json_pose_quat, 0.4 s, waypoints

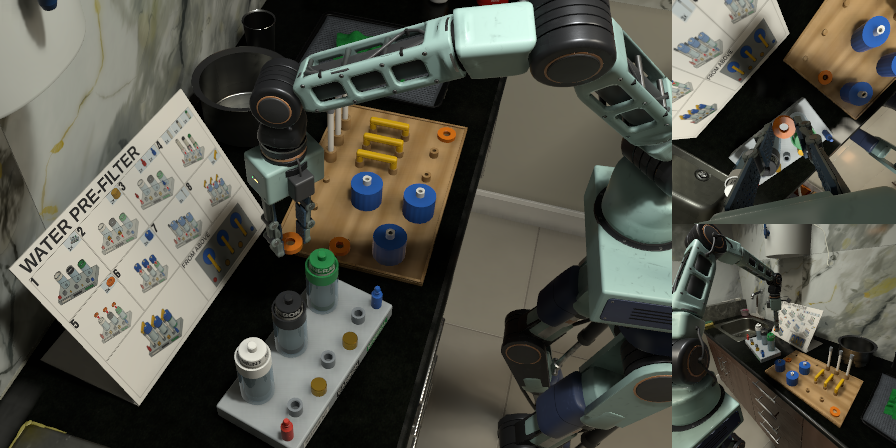R 570 146 181, 0 -1 -100, -70 -71 0, 35. Base. Camera 370 883 1082, 11 -65 -75, -98 -17 0
{"arm": {"position": [0.570, 0.146, 0.181], "rotation": [0.003, 0.925, -0.380, 0.001], "gripper": 0.035}, "base": [0.000, 0.000, 0.000]}

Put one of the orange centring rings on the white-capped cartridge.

{"arm": {"position": [0.576, 0.288, 0.234], "rotation": [-0.001, 0.975, -0.224, -0.001], "gripper": 0.030}}
